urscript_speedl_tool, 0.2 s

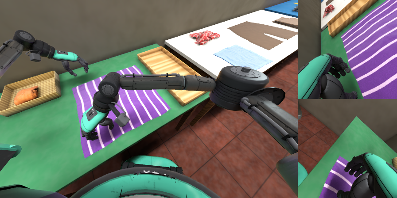R -186 392 120, -1 100 -1, -84 -1 -54, 46, tips 15 16 125, 21 78 125, 4 77 125, -12 78 122, -28 80 109. L -406 377 462, 0 100 1, -84 1 -55, 46, tips 15 -16 124, 21 -78 125, 4 -77 125, -12 -78 121, -28 -80 109. Base. Head 5 47. Camera 474, -1 82 58, 100 2 0

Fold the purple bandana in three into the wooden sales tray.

speedl(in_tool([0.000, 0.000, 0.000, 0.00, 0.00, 0.00]), a=5) # right
rq_move(132) # right
set_thumb([0.000, 0.000, 0.000]) # right
set_index([0.000, 0.000, 0.000]) # right
set_middle([0.000, 0.000, 0.000]) # right
set_ring([0.000, 0.000, 0.000]) # right
set_little([0.000, 0.000, 0.000]) # right
speedl(in_tool([0.000, 0.000, 0.000, 0.00, 0.00, 0.00]), a=5) # left
rq_move(131) # left
set_thumb([0.000, 0.000, 0.000]) # left
set_index([0.000, 0.000, 0.000]) # left
set_middle([0.000, 0.000, 0.000]) # left
set_ring([0.000, 0.000, 0.000]) # left
set_little([0.000, 0.000, 0.000]) # left
set_base([0.038, -0.096, -0.17])
set_head([0.00, 0.00])
